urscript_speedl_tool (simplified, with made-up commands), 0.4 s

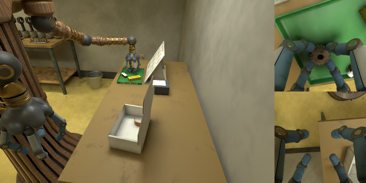R -332 431 334, 0 100 0, 84 0 54, 80, tips 0 -50 179, 49 0 178, 0 50 179, -49 0 179. L -47 631 1347, 0 100 0, 38 0 -92, 44, tips 0 32 177, 31 1 177, 0 -31 177, -32 0 177. Base. Camera 659, 0 55 84, 100 1 0

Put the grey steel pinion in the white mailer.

right: speedl(in_tool([0.000, 0.000, 0.000, 0.00, 0.00, 0.00]), a=5)
right: rq_move(151)
right: set_thumb([0.000, 0.000, 0.000])
right: set_index([0.000, 0.000, 0.000])
right: set_middle([0.000, 0.000, 0.000])
right: set_ring([0.000, 0.000, 0.000])
left: speedl(in_tool([-0.001, 0.000, -0.132, 0.00, 0.00, 0.00]), a=5)
left: rq_move(217)
left: set_thumb([0.000, 0.000, 0.000])
left: set_index([0.002, -0.003, 0.002])
left: set_middle([0.000, 0.000, 0.000])
left: set_ring([0.000, 0.000, 0.000])
set_base([0.000, 0.000, 0.000])
